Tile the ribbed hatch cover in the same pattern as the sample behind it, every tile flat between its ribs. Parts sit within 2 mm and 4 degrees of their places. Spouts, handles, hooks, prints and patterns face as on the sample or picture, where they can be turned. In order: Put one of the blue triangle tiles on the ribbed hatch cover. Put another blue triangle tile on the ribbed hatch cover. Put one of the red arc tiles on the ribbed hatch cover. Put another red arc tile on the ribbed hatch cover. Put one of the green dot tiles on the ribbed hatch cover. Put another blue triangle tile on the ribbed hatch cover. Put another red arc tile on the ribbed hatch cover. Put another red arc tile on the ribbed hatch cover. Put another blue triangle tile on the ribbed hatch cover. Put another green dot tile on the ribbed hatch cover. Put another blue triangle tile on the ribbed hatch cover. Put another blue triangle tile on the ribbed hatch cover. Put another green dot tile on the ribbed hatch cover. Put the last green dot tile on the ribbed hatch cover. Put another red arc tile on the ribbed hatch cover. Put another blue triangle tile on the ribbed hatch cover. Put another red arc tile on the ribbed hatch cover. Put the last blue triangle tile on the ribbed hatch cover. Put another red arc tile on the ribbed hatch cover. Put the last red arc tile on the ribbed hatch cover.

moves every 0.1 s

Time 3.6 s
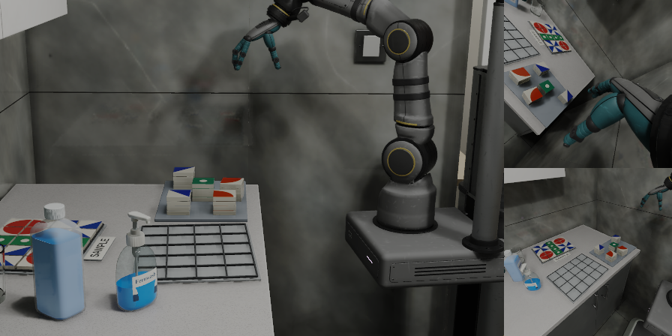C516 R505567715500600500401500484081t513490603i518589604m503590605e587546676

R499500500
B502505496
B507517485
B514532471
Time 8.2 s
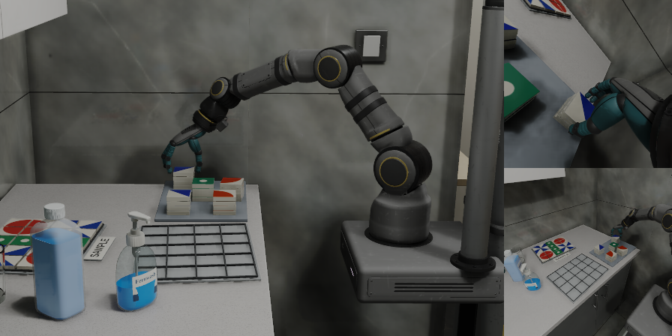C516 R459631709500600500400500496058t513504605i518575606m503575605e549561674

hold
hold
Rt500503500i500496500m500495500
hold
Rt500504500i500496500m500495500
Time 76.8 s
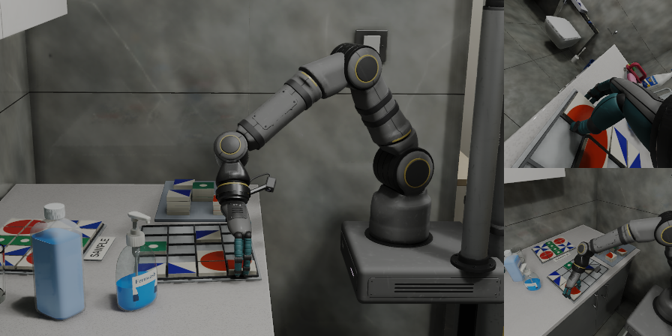C516 R498639579500600500510500400048t513508605i518568606m503569605e553556638

Rt500499500i500502500m500502500
Rt500498500i500503500m500503500
Rt500498500i500503500m500503500
Rt500496500i500505500m500505500
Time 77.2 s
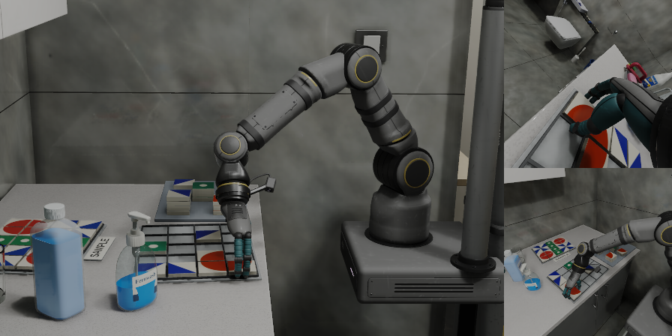C516 R498639579500600500510500400054t513506605i518572606m503572605e553556638

hold
hold
hold
R500492503
R499480507
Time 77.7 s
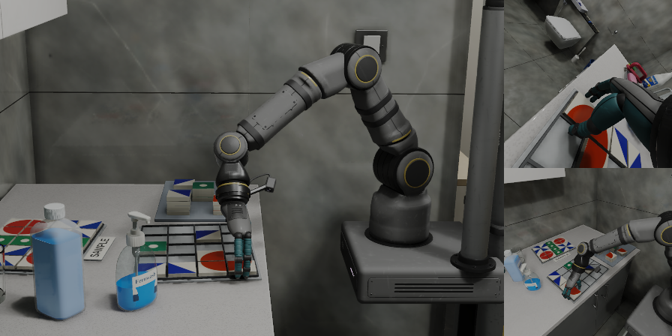C516 R498639579500600500510500400059t513503605i518575606m503575605e553556638

R498469518500501500500
R497465534500502500500
R496468551500503500500
R496474565500504499500
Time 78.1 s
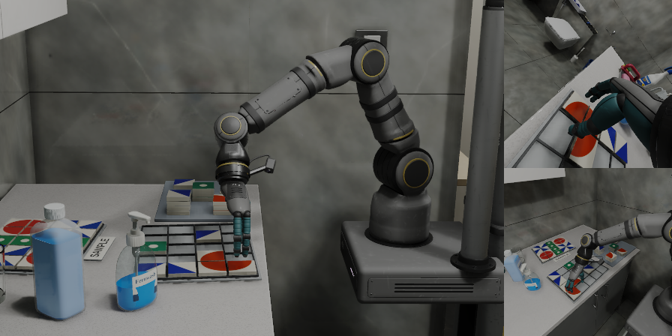C516 R498631585500600500509500400059t513503605i518575606m503575605e558552642

R495481574500504499500
R495487578500504499500
R494492579500504500500
R494496580501505500500
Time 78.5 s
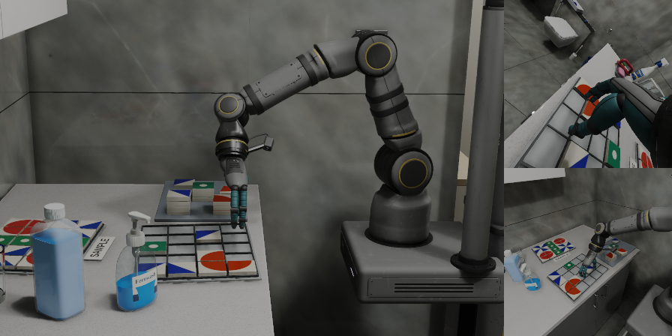C516 R496626606500600499504499400059t513503605i518575606m503575605e563550648

R494499580501505500500
R495500580501505500500
R495500580500504500500
R494500580500504500500e489504510
